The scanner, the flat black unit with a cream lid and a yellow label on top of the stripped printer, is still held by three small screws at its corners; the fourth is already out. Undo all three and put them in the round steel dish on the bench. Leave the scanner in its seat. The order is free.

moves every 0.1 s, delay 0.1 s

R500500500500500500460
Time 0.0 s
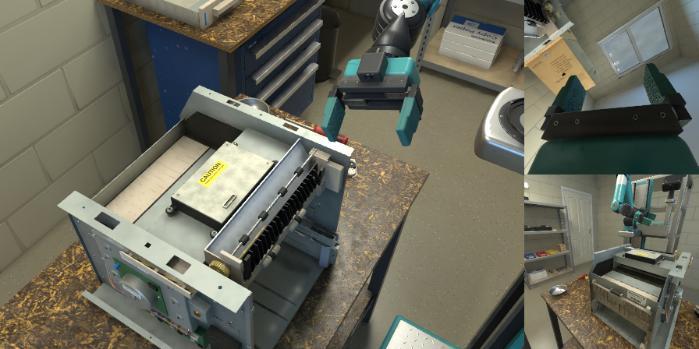C548 R535614370467531411584466457094e577536422

R495505507501502499460
R487514518503506498460
R480523533506510496478
R478528546508513496500
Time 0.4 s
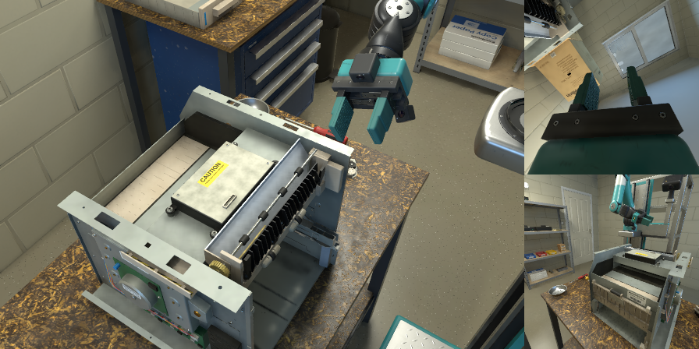C548 R531619377461536415579465449036e575538425

R479528554510515496500
R482527559511516496500
R486525564511517496500
R491523566511516495500
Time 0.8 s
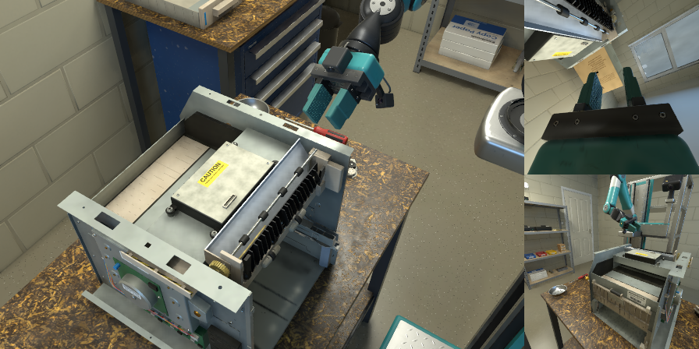C548 R523630400447549431564470429036e577541434

R495523567511517494500
R499524564509517494500
R503530563508517493500
R507536560506516491500
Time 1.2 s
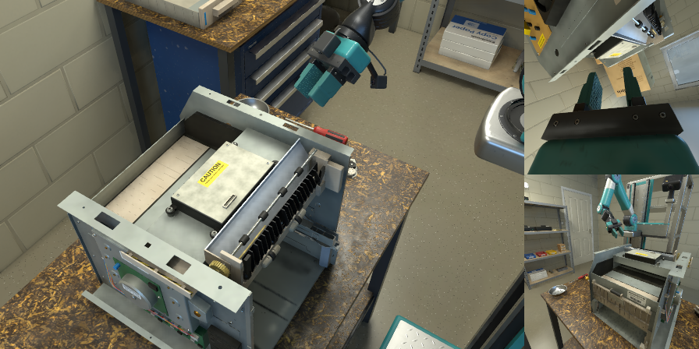C548 R522641427438562452543476413036e580543443

R509541554505516490500
R511547551503516489500
R512550546502516490500
R512552544502515490500
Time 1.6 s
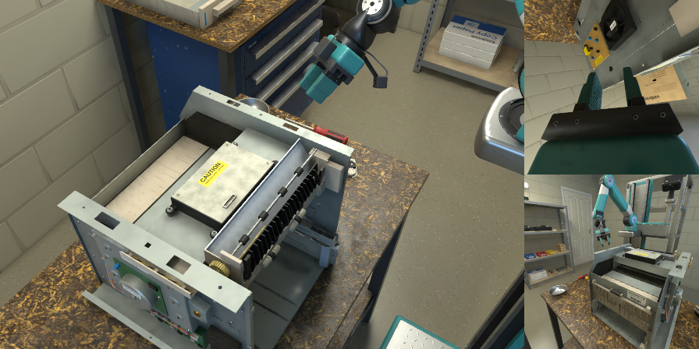C548 R525660449439573469519475405036e579553455

R513553543503515490500
R514553543504515491500
R515552543504516493500
R516552544505516493500
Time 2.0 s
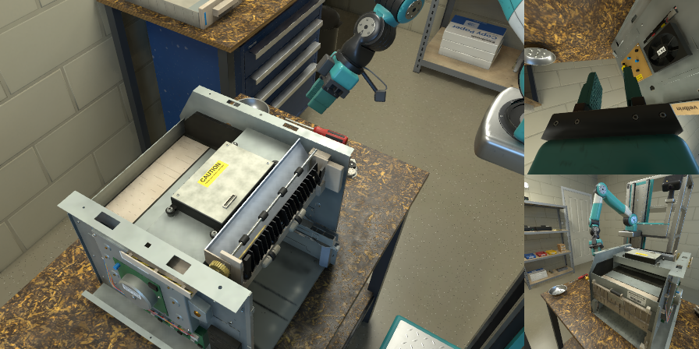C548 R531681467443581485495479402036e577567467

R517551544506516494500
R519549544506515494500
R523549544507515494500
R526548541507515495500
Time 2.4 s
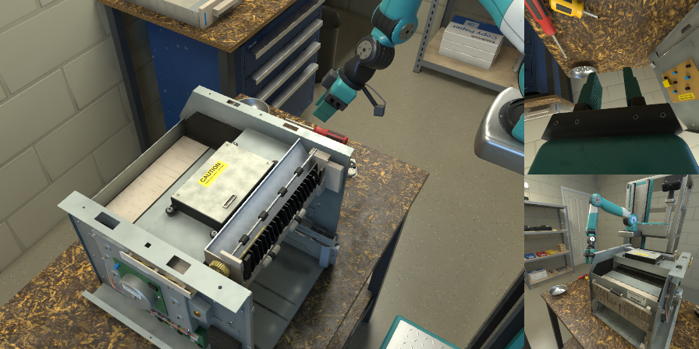C548 R538702485449586503473488404036e578584476

R527544537507514495500
R527538531506513495500
R523529523505510496500
R518519515504507497500
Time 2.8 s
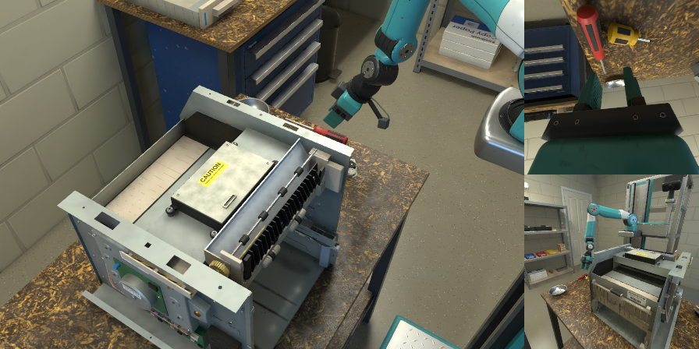C548 R549718498456588519456497410036e581598481

R510509508
R503503503501501499500
hold
R500500499
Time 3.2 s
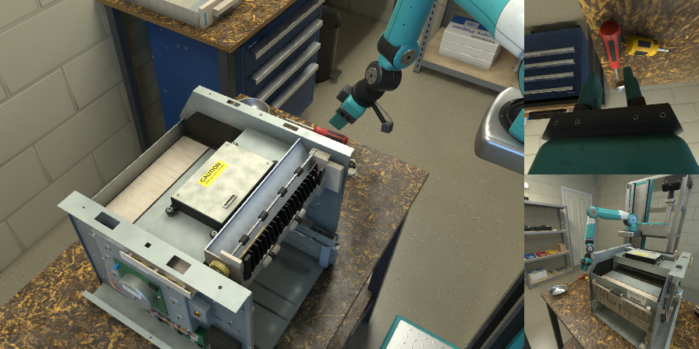C548 R551720500458588522454500411036e582600482

hold
hold
hold
R502505497497501498500
R505511494495501496500
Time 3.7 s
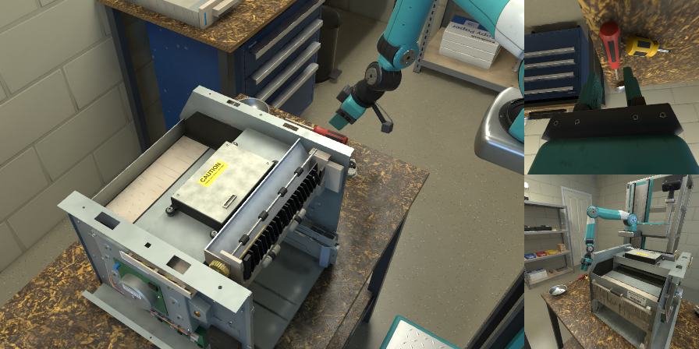C548 R552721500459589521453499412036e582600482

R508516492493502494500
R509518491492502493500
R507518493493502494500
R506519494494501496500
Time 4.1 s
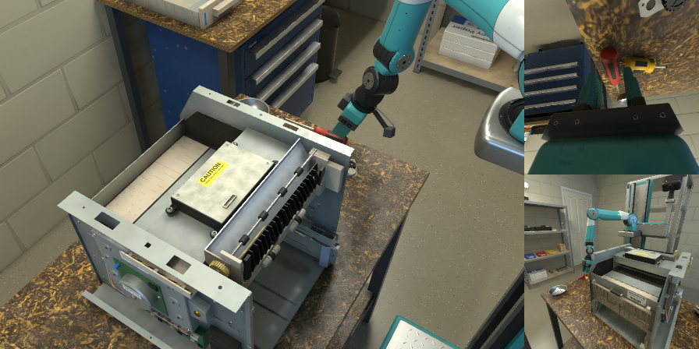C548 R555728497468594513451495413036e580605482

R504517497
R501515499499500499500
R500512499
R500510499
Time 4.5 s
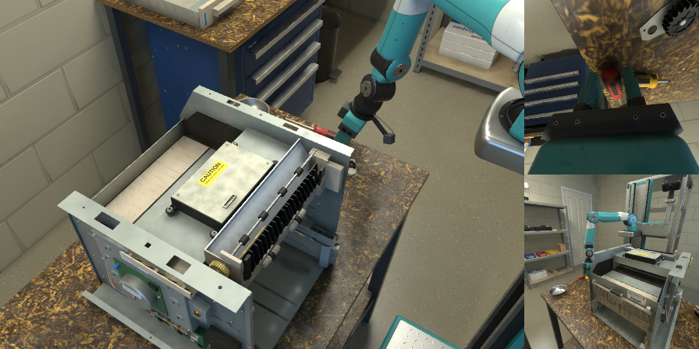C548 R556735496470595510450493414036e580611482

R500505500
hold
hold
R500500500500500500464
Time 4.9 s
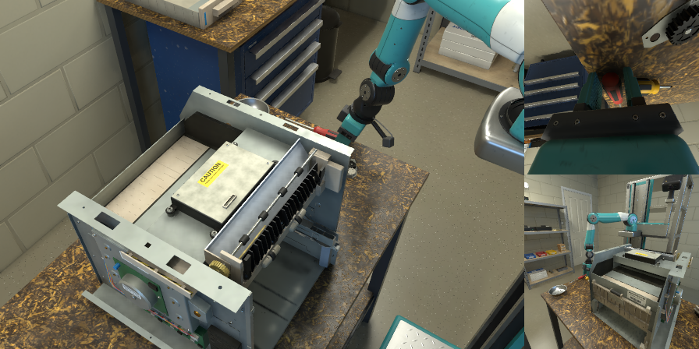C548 R556736496470595510450493414036e580612482

hold
hold
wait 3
R500492500
R500484501500499499500
